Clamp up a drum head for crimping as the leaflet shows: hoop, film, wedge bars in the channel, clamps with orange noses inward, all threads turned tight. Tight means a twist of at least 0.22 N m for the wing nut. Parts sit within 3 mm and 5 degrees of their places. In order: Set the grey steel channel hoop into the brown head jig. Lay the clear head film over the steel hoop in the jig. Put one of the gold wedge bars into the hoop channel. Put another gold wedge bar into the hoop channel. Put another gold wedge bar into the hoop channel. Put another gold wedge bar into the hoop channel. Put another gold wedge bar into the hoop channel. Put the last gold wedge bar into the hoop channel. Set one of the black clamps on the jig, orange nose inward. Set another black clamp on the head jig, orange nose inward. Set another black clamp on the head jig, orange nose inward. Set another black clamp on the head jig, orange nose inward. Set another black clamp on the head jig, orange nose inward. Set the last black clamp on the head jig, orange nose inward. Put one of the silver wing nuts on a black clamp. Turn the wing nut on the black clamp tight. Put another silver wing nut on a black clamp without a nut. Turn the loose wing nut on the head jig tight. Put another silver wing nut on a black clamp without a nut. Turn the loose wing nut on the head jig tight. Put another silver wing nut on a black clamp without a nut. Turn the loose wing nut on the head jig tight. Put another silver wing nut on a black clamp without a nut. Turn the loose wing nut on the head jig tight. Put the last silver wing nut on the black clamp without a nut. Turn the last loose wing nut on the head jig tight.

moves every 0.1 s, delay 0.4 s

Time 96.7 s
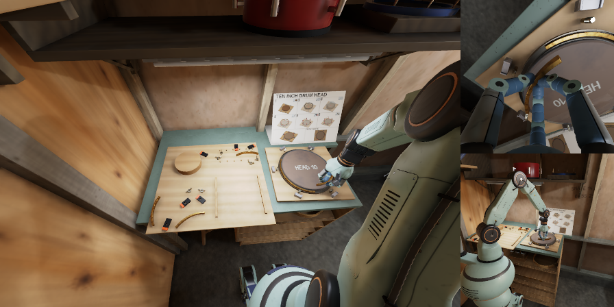C550 R615655340500600500457500590003t500488647i506506645m493506645e581527291 E495550

R503504501495499505500
R506508501490498511500
R506510502491498510500
R503511502494499507500
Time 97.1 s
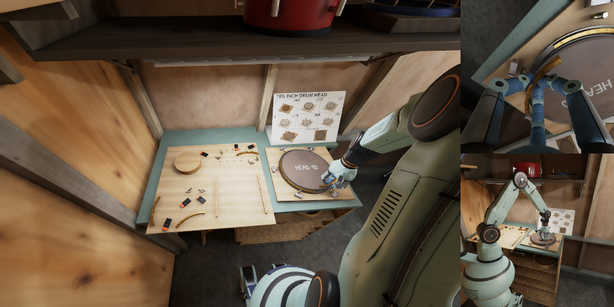C550 R617655338501600500460500592003t500488647i506506645m493506645e583528291 E495550

R500511501
R500510501
R500506500
R500502500
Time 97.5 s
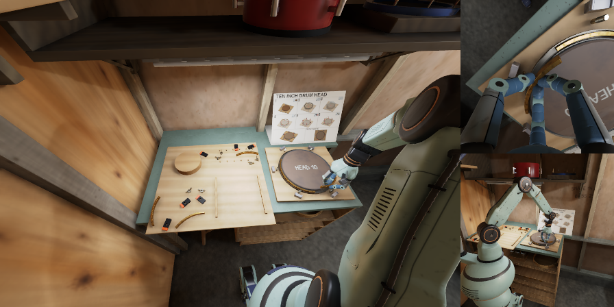C550 R618659338489599488457506590003t500488647i506506645m493506645e588535296 E495550

hold
hold
Rt500508496i496495496m505495496
Rt500502498i502499499m499498499
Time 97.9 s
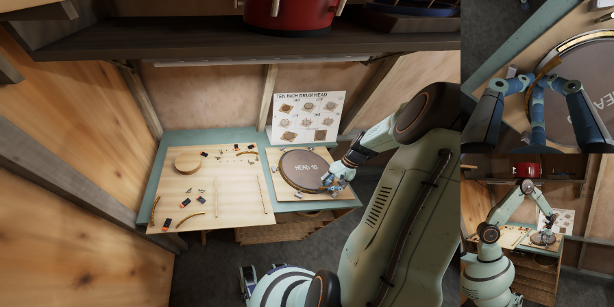C550 R619662339487598487457506590003t500488647i506506645m493506645e590538298 E495550

Rt500495499i508502501m493502501
Rt500493500i510504502m491503502
Ri511504503m490504503
Ri506503502
Ri502501501m493503502
Rm493503502
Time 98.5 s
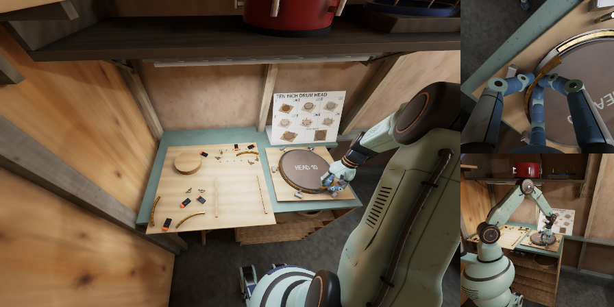C550 R619662339487598487457506590007t500486646i507506644m492506644e590538298 E495550

R500499500m493503502
R500495500m493504503
R500490500
R500484500m501500500
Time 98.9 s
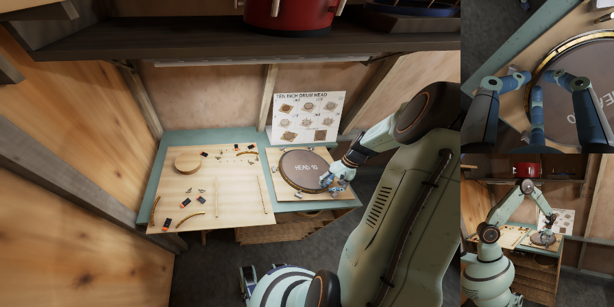C550 R619662339487598487457506590021t500481646i517510647m485508645e590538298 E495550

R500486500m504498499
R500493500
hold
hold
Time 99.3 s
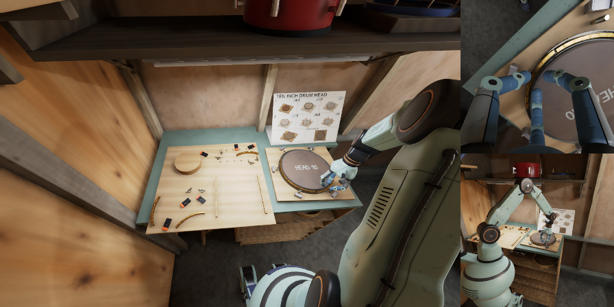C550 R619657339487598487457506590025t500481646i517510647m479512648e589536297 E495550

hold
R489499498501495500500t500499500i501501500m499501500
R475497496502490501500
R459496494503483501500
R447496494504477501500
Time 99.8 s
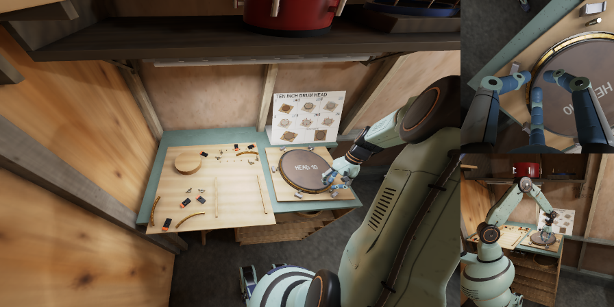C550 R619656339487598487457506590023t500481646i517510647m483510647e589535296 E495550

R440496496505473501500
R438497500505471501500
R439498505505469502500
R438500507505467502500
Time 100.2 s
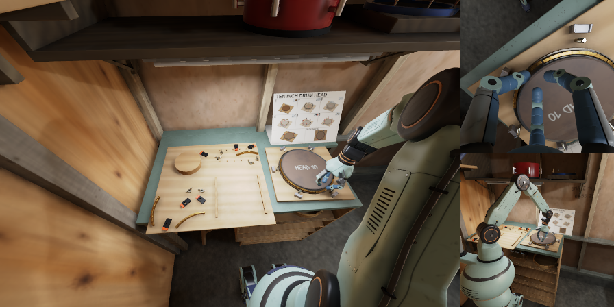C550 R605655337489599488440503580025t500480647i517510647m482510647e579529293 E495550

R439500506504467502500
R437500503504466502500
R438500499504465502500
R438500496504465501500
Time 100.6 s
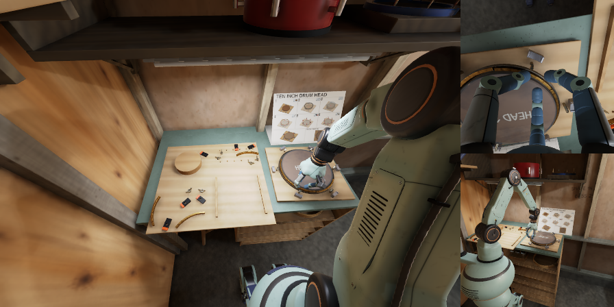C550 R581653337492599491414498550025t500480647i517511647m482510647e568524291 E495550

R439500492503465501500
R439500489503465502500
R440500485503464502500
R441500481503463501500
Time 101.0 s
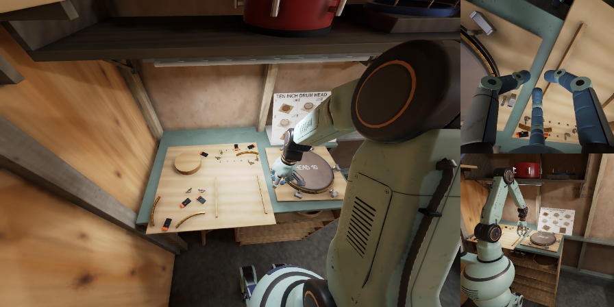C550 R550654338495600494400495494025t500480647i517511647m482510647e553522289 E495550

R442500477502462501500
R443500473502461501500
R446501471502461501500
R446503470501461500500
